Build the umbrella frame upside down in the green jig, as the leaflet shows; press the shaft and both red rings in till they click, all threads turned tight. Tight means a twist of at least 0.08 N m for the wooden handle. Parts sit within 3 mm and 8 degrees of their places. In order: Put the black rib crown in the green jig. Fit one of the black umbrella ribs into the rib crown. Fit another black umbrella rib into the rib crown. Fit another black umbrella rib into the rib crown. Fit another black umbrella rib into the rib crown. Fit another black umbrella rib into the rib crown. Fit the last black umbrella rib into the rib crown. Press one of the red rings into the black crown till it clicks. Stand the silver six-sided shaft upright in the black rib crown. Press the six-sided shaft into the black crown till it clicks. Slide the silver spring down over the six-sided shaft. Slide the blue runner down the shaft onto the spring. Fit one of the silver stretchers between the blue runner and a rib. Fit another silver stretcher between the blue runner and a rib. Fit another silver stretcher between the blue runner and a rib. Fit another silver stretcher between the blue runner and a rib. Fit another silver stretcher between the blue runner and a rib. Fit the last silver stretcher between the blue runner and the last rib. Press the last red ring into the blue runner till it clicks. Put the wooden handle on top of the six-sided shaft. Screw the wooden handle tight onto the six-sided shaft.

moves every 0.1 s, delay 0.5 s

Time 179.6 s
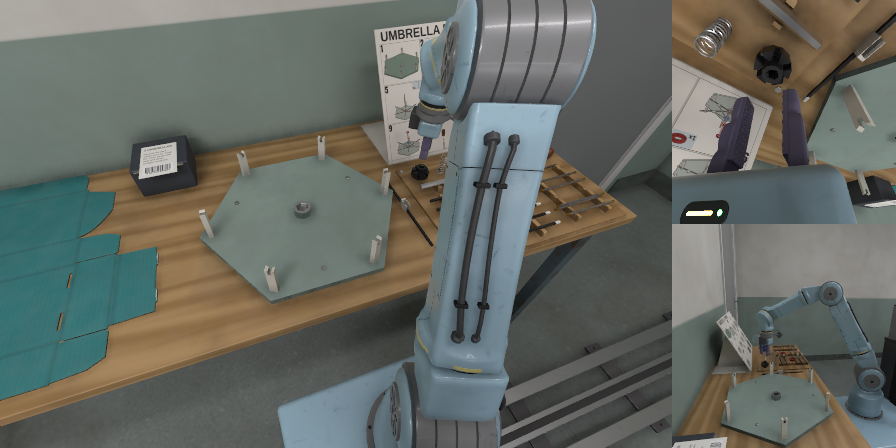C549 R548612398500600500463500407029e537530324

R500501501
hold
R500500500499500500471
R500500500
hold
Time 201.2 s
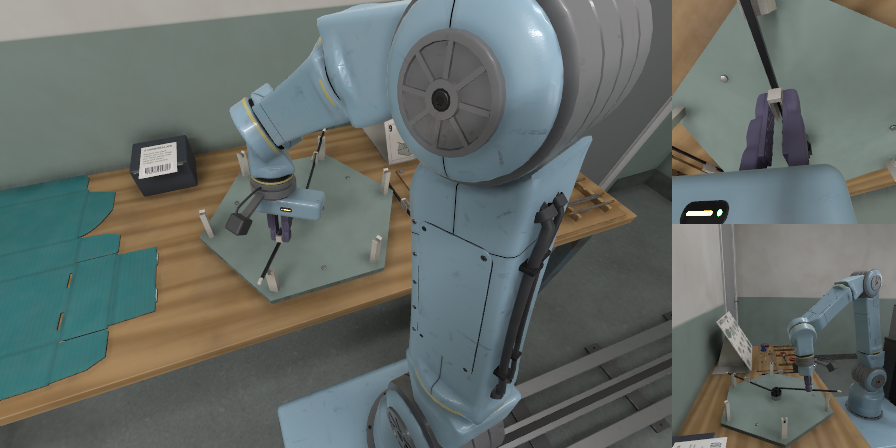C549 R475612339497598483402500518009e523520294

R500503500500500498500
hold
R500500500
hold
R500500500500500500510
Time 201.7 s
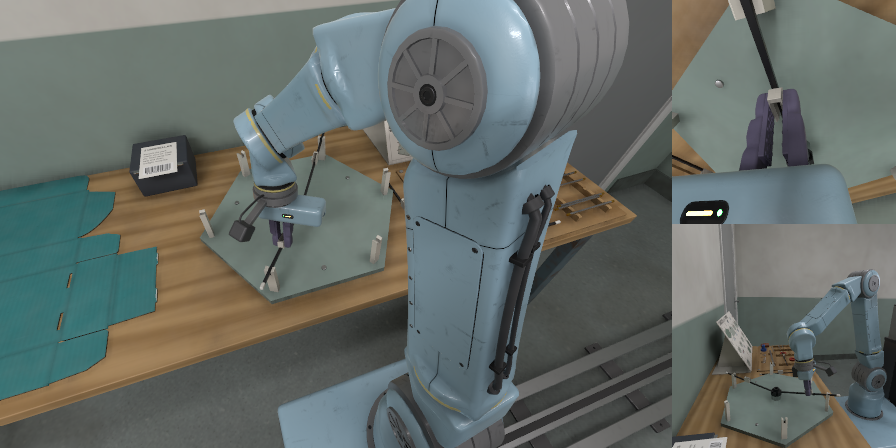C549 R475617340497598481402501518009e521521297

R500500500500500500507
hold
hold
hold
R499498501
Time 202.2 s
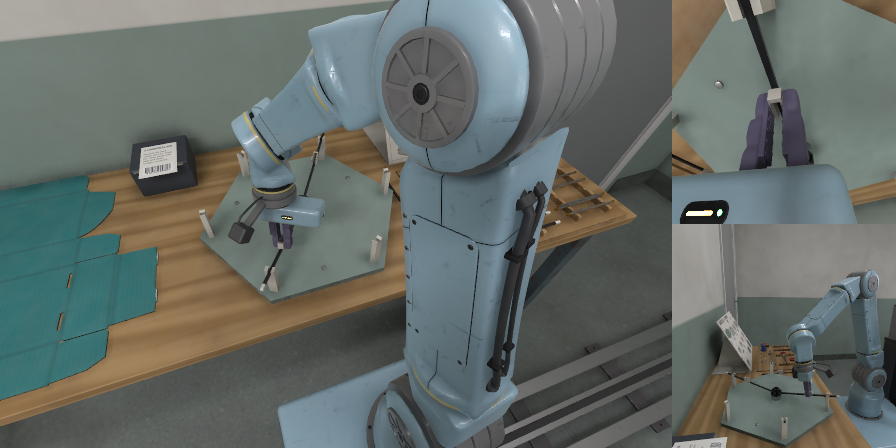C549 R475617340498598482402502518009e521521297

R499494502
R503484504500502500500
R512477506500504500500
R530480507501508500500
R545488508502511500500
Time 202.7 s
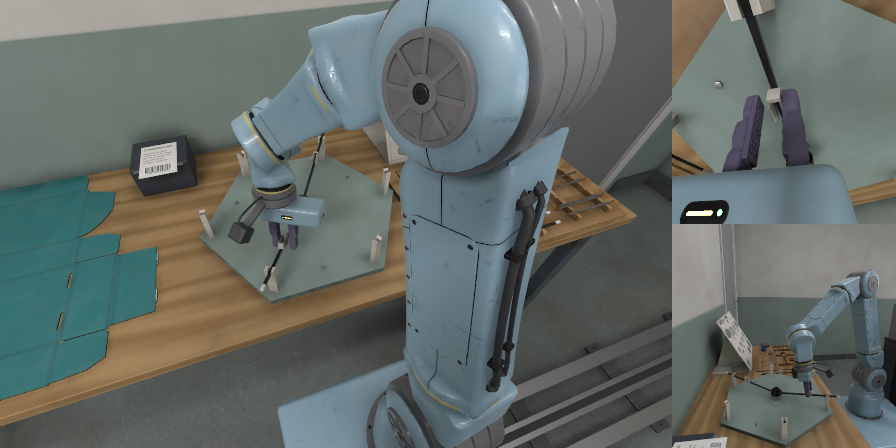C549 R475616340498598482402502518016e521521297

R554494507503514500500
R555499507503514499500
R556501506502514498500
R555502507502514498500
R556502507502515499500
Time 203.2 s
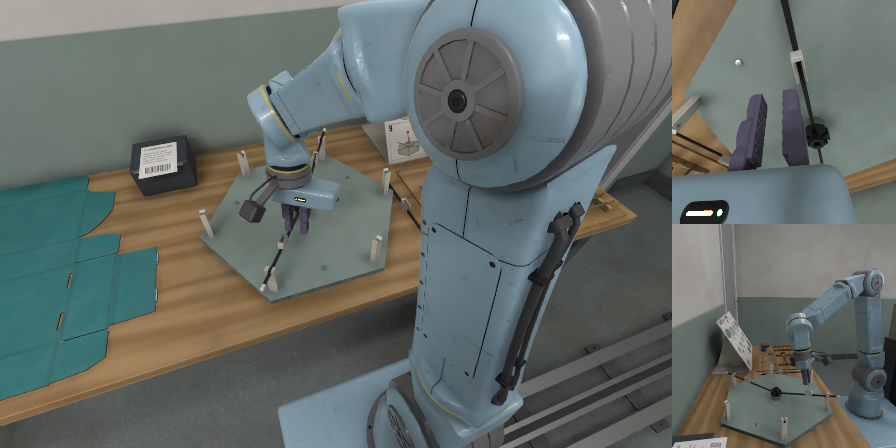C549 R487608343496599484404501529016e527519290

R556502506502515499500
R555502506502515498500
R556502507502515498500
R555502507502514498500
R556502507502514497500
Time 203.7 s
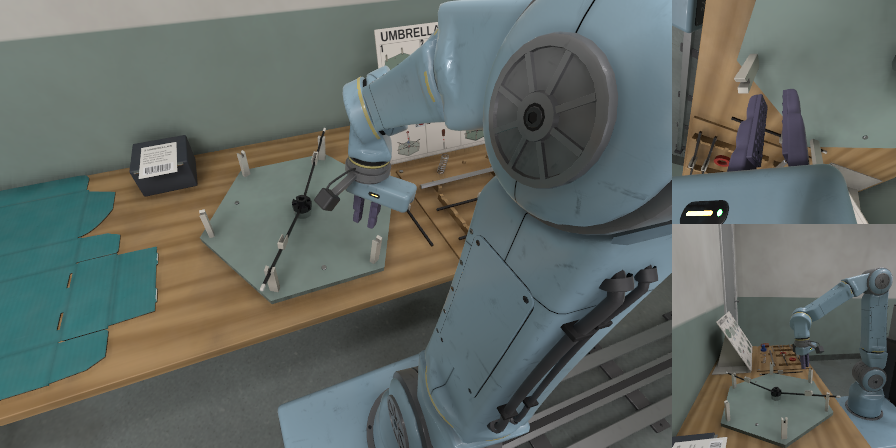C549 R517608347494599490416501554016e533518282

R556502506502514497500
R556503507502515498500
R556503507502515498500
R555504506501514497500
R555506506501514497500
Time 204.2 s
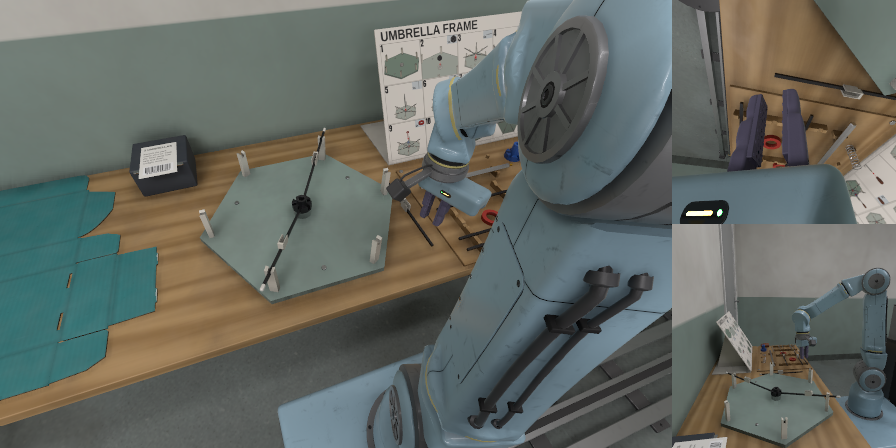C549 R547609351495600495433501575016e536518283

R552508506501514497500
R541512505501511498500
R527513503501507498500
R512509502501503499500
hold
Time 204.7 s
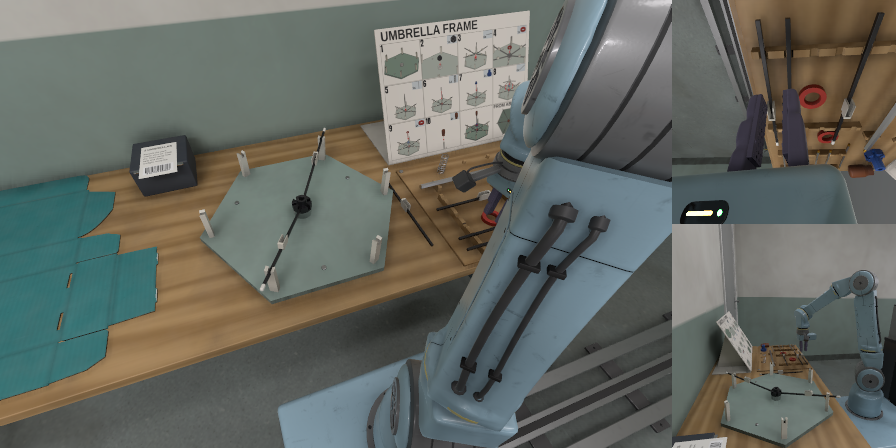C549 R577611354498600498456500590016e541520294

R500500500
hold
R500501500
R499510500
R498519500
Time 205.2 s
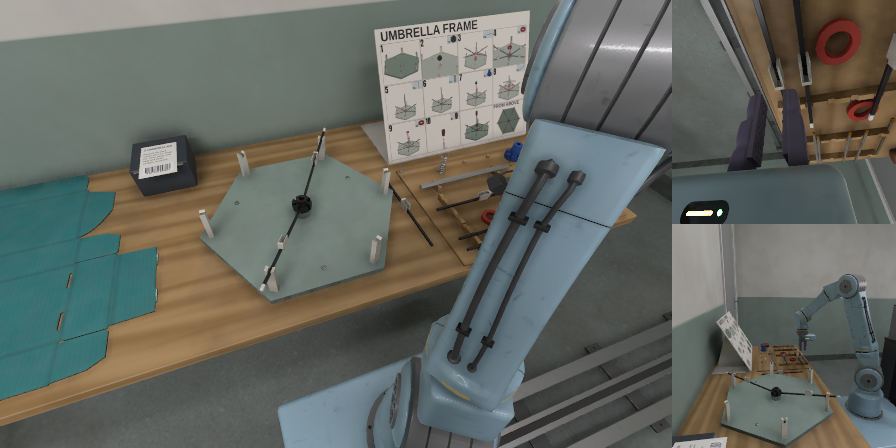C549 R590616356500600500467500594016e545522302

R499522500
R500519499
R500513498
R500506498
R500502499
hold
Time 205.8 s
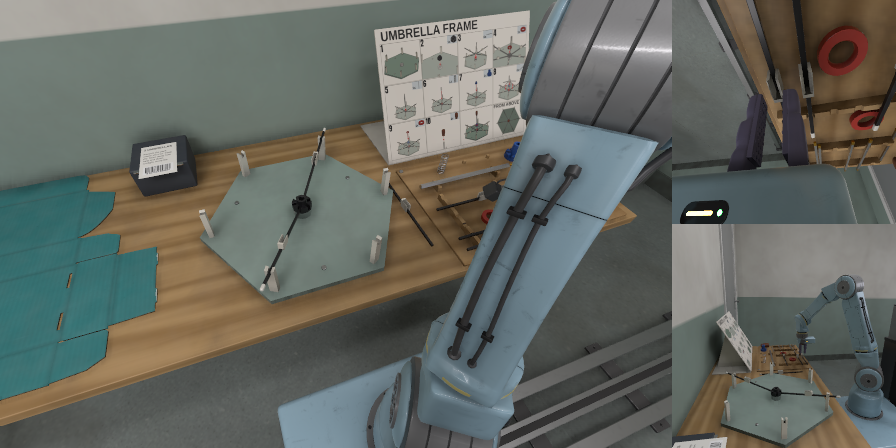C549 R589623356500600500467500594016e546523305

hold
R500500500500500500484
hold
hold
hold
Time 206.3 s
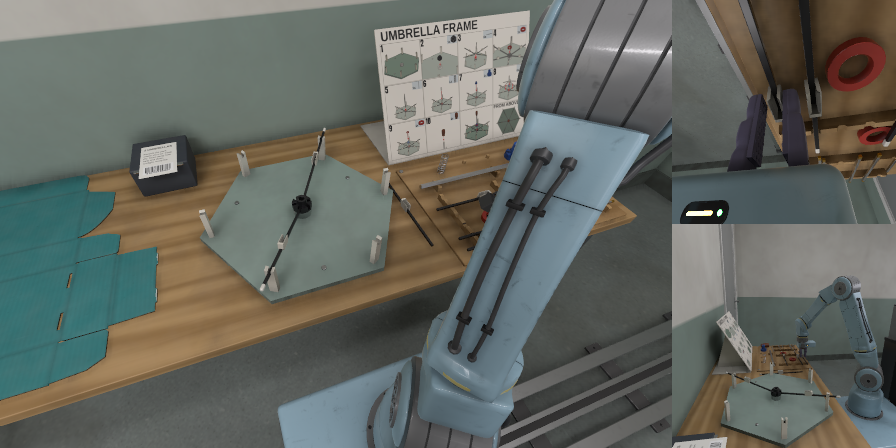C549 R589626355500600500467500594016e547524307

hold
hold
hold
hold
R496488500500501500500
R490477500500504500500
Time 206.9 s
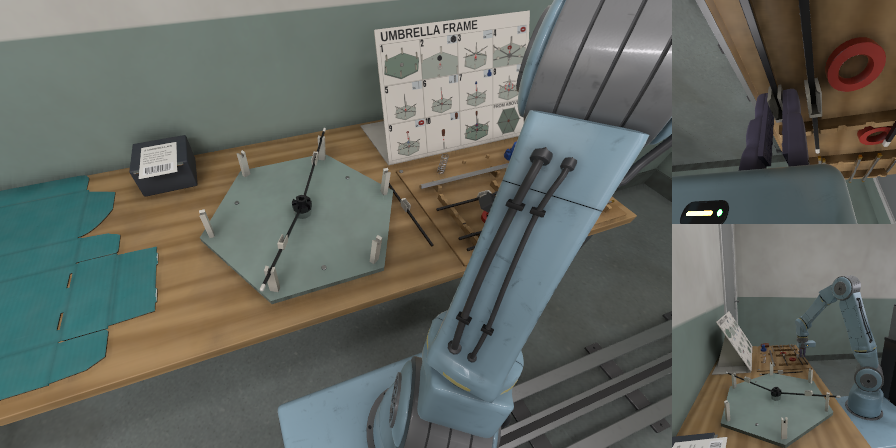C549 R589626355500600500467500594009e547524307

R476474499500509498500
R461479499500514497500
R451485498501517497500
R449490498501519498500
R448492498500519498500
R449493498500519497500
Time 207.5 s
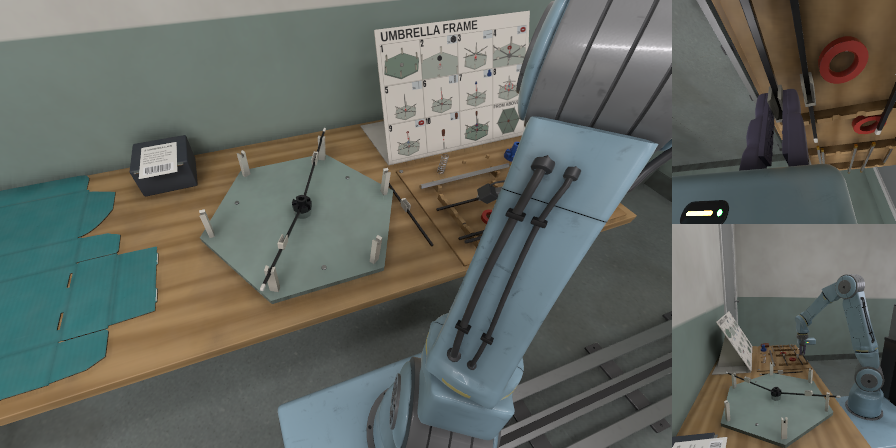C549 R582617355502600500476500597009e543521300

R449493498500519497500
R449493498499519497500
R449494498499519497500
R449494498499519498500
R448494498499519498500
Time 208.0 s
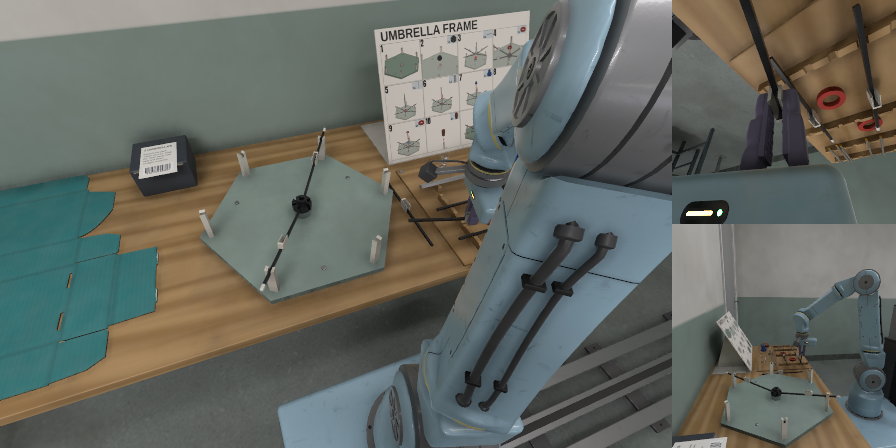C549 R557612354507600500507500600009e537518286

R448495498499519498500
R449499498498519498500
R452503497498518498500
R463509498499514499500
R477511498499509500500
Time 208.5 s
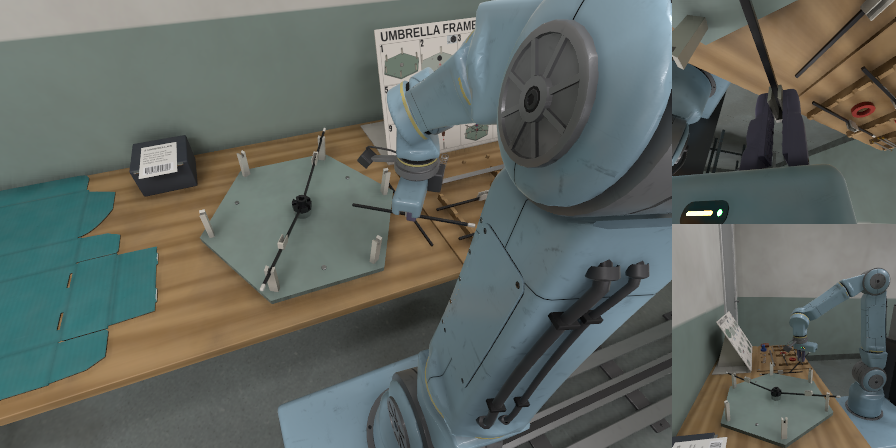C549 R529609352512599495541500591009e533518284

R489508499
R497503500500501500500
hold
hold
R500502500
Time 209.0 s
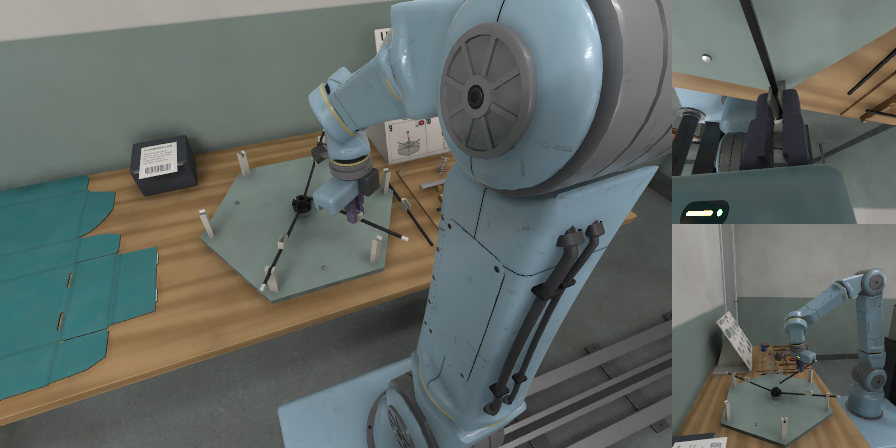C549 R508611351513598488564500577009e527519291

R500505500500500499500
R500509500
R500511500500500500500
R500509500501500501500
R500505500
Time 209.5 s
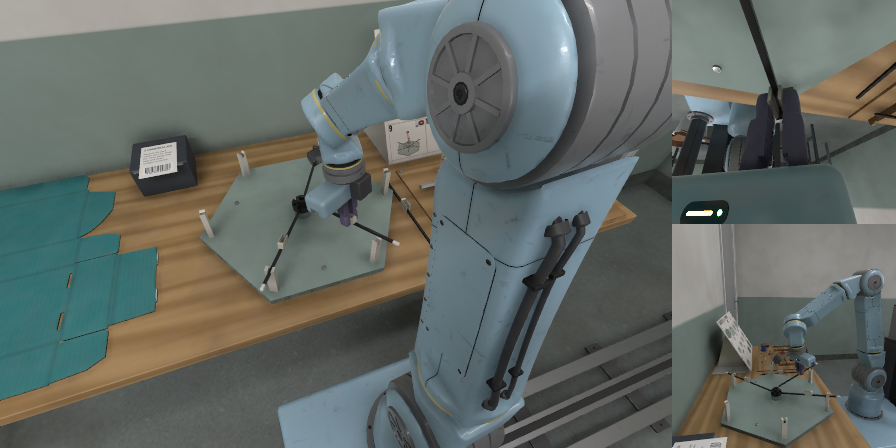C549 R507612351513598488565500576009e527519292

R500502500501500500500
hold
hold
R500500500500500500510
R500500500500500500507
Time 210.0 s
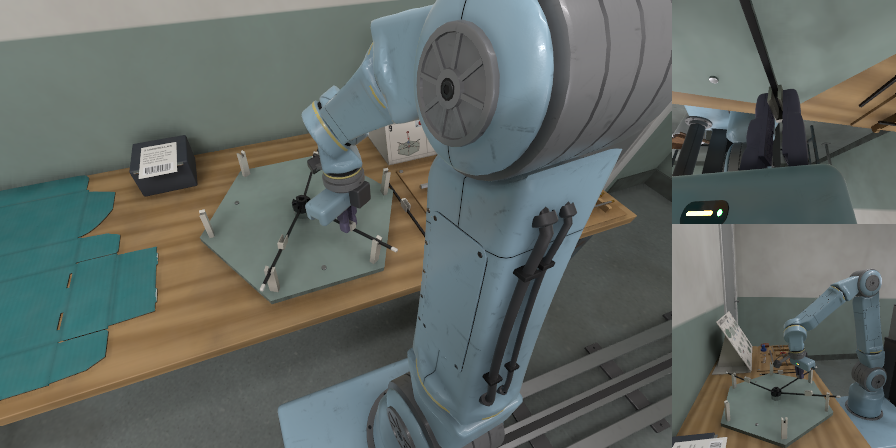C549 R507616351513599489565499576009e526520294

hold
hold
hold
R501497502
R502494503
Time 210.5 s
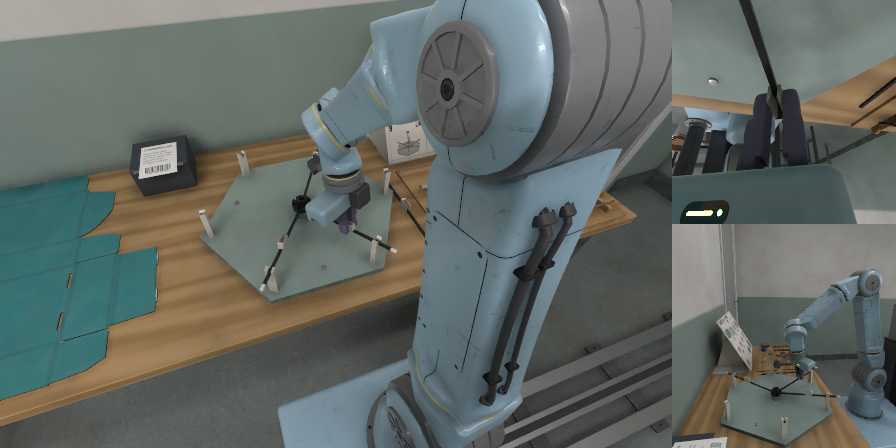C549 R507617351514599490565499576016e526520294

R505486506502502502500
R510480510505505505500
R524486517510511510500
R537498523515516514500
R544507525518518515500
R544510525519518515500
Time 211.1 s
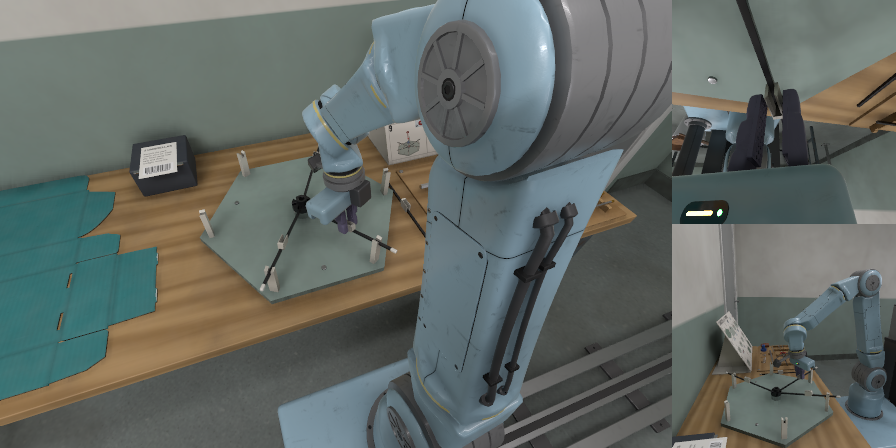C549 R507615351513599490565499576016e527520292

R539511523518515512500
R534511521516513509500
R530512519515512507500
R525514517512510505500
R518514514509508503500
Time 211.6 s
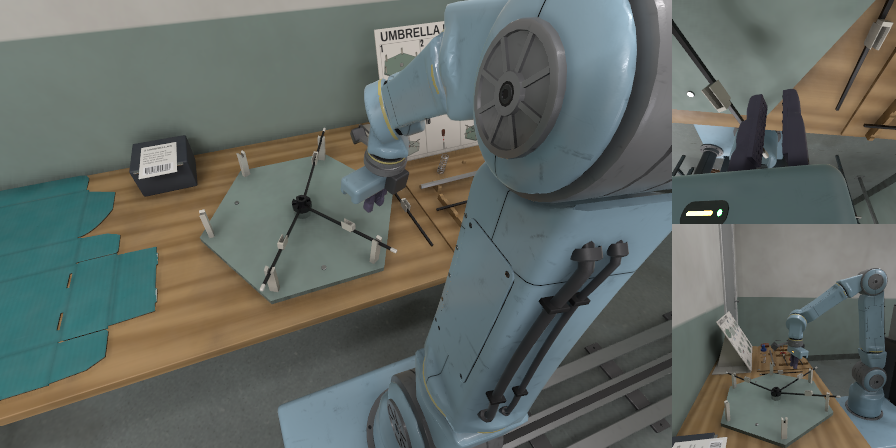C549 R524612362492599513582499557016e534518286

R509508508
R503503502
hold
hold
hold
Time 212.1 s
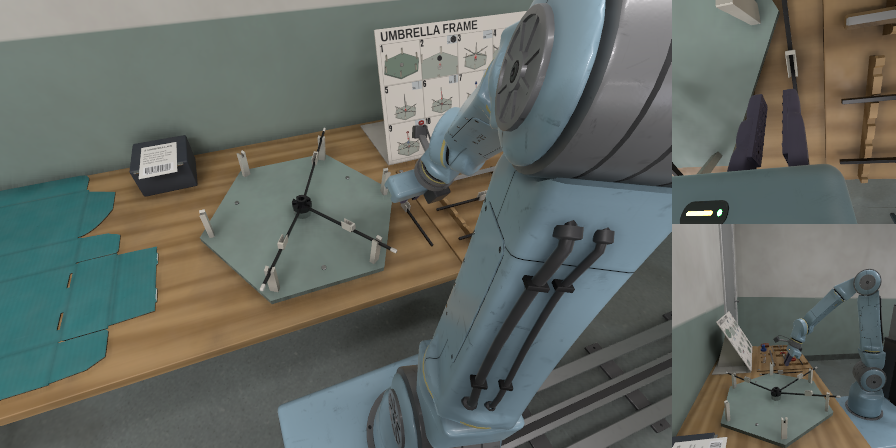C549 R540619373484590541593500537016e536519292

hold
R499500500
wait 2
R499501501
R498508504
R496516508500500501500
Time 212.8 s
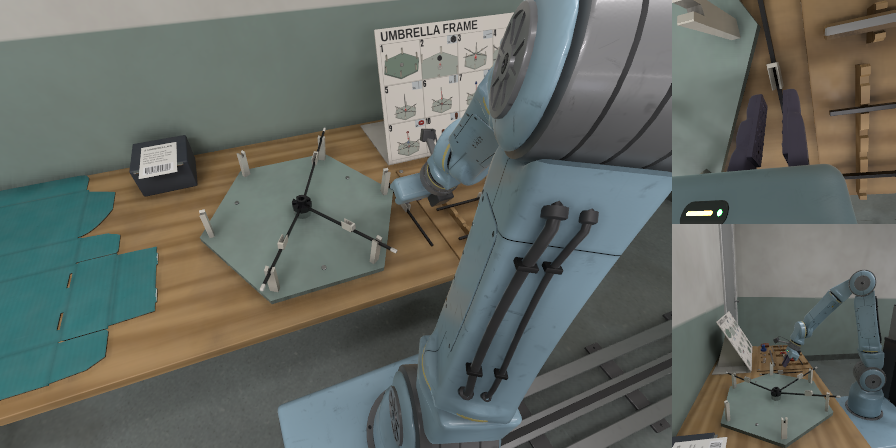C549 R541620374484589543594500535016e536519293

R495520510
R496517509
R497510505
R497505502
hold
hold
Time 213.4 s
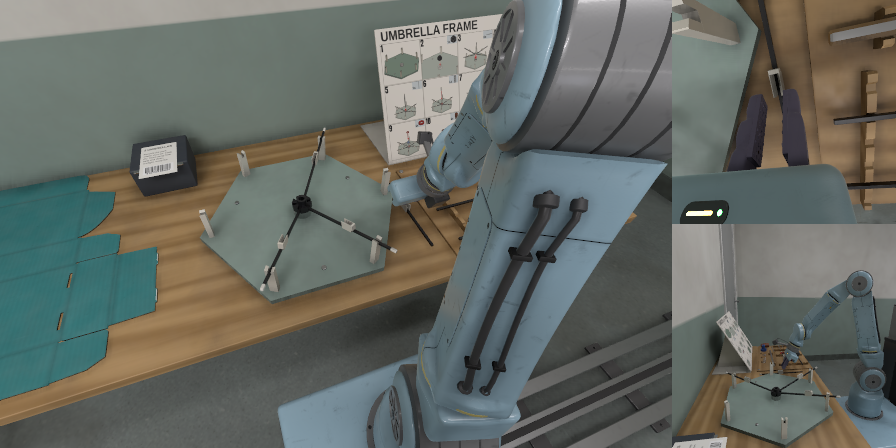C549 R540625377483589543594500535016e536521300

hold
R500500500500500500484
hold
hold
hold
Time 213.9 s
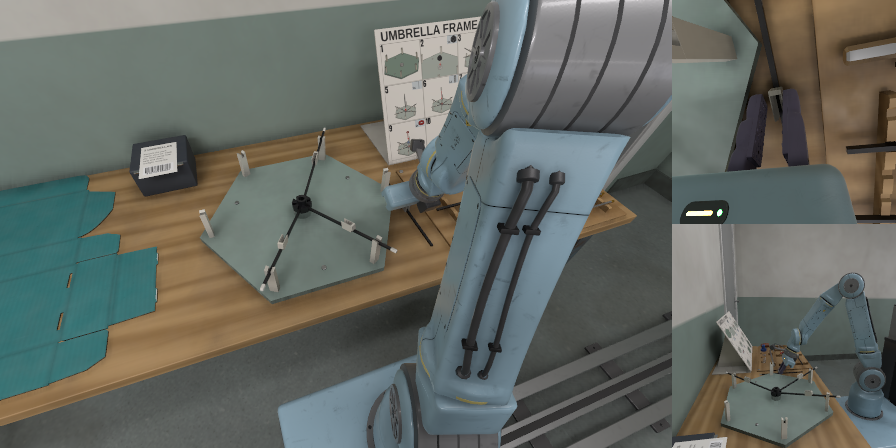C549 R539629379483589543594500535016e536522304

hold
hold
hold
hold
R500486502501497500500
R500472504501493500500
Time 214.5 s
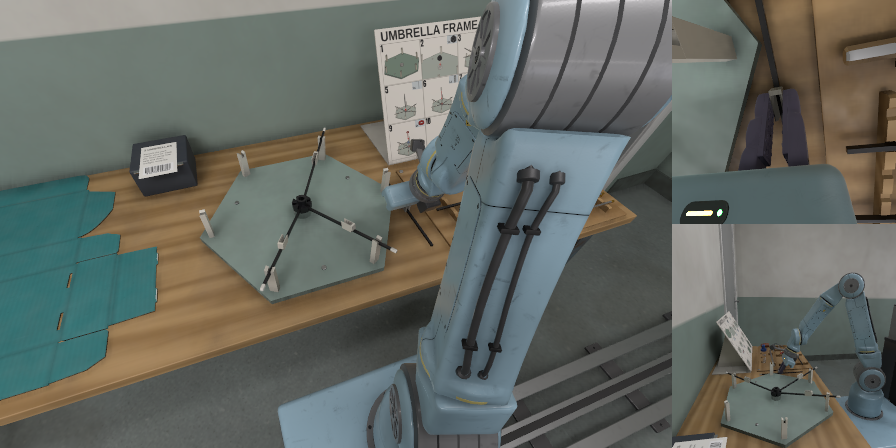C549 R539629379483589543594500535009e536522304

R501466507502484501500
R502467511503475501500
R502472511503471501500
R500477510503470501500
R498483507502470501500
R496486503502469502500
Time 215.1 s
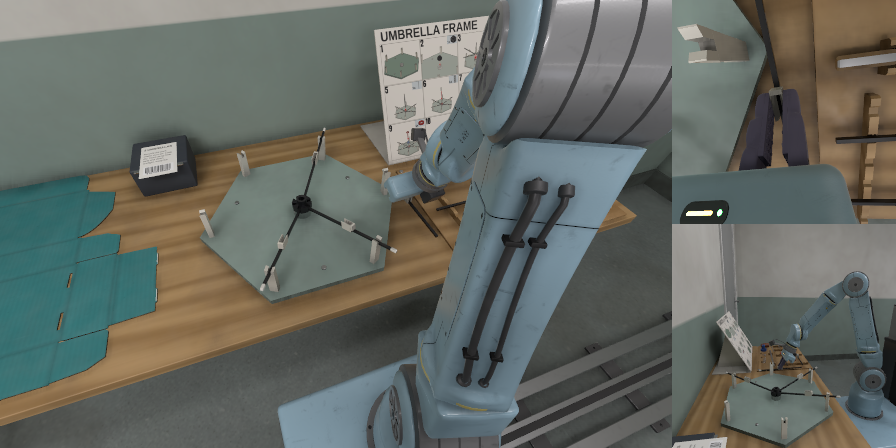C549 R539619380477588543588500547009e536521299

R493491499501470502500e510505515
R492495497500470501500
R492498497500470501500
R491499497500470501500
R491498496500470501500
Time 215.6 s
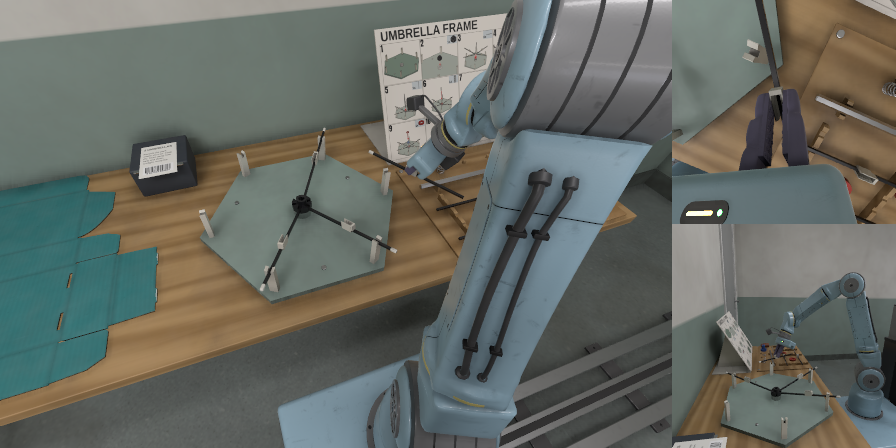C549 R538607384455585527550498587009e540522303

R491499495500470501500
R492499496499470501500
R492499496499470500500
R492500496499469500500
R492499495500470501500
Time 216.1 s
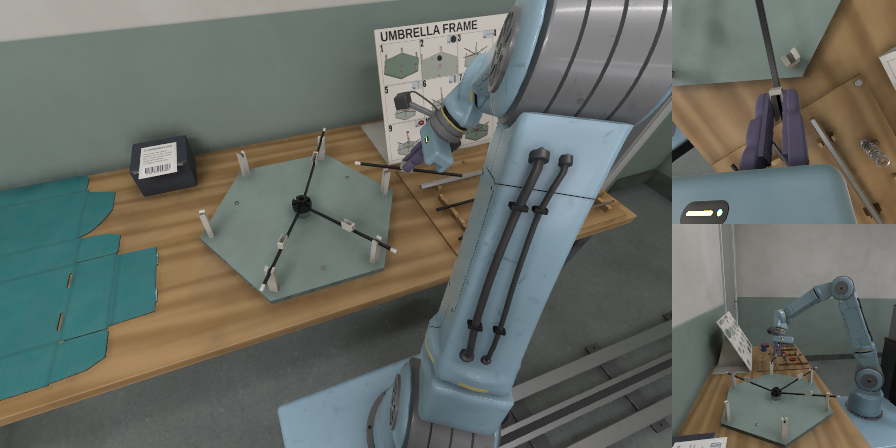C549 R534605383446584499496498600009e543525312

R493499496500470501500
R494499496499470500500
R494500497499470500500
R494500497499470500500
R494499497499470500500
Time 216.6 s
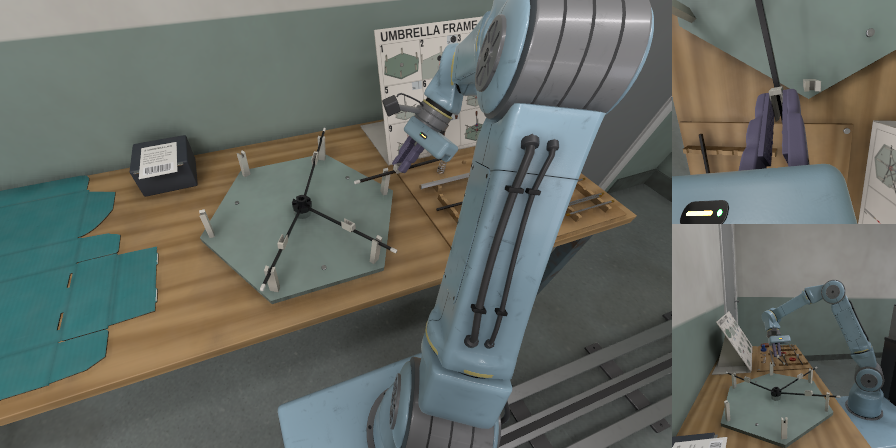C549 R530605380454583469442499582009e545530321

R494499498499470500500
R495499498499470500500
R495500498499470500500
R495500498500470500500
R495500499500470500500
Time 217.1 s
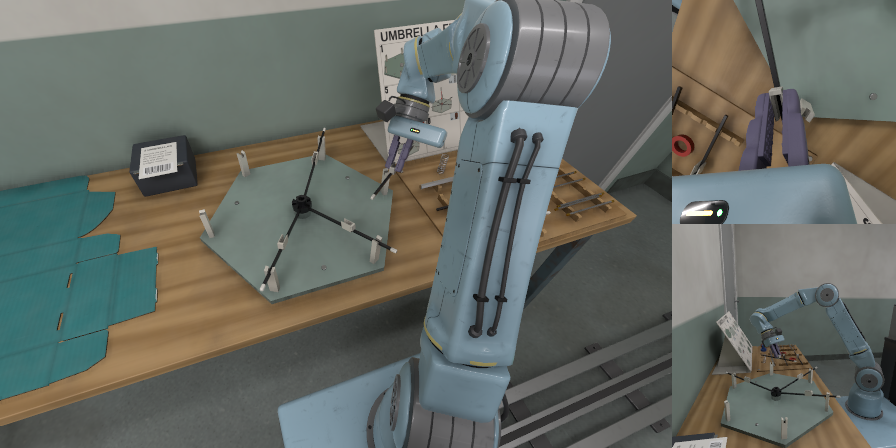C549 R526605378478582448407499538009e543534328

R495500499499470500500e493501503
R495501500499470499500
R495501500499470499500
R494501500499470499500
R495501501500470500500
